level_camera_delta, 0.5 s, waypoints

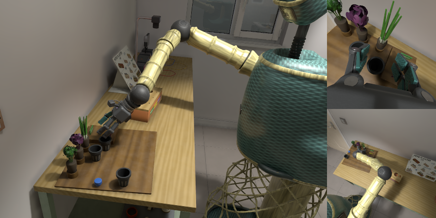R -225 612 929, -68 72 -11, -17 -1 99, 70. Base. Camera 735, 4 47 88, 100 -8 0

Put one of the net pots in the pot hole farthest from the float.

R497508494500499501500 B500500500
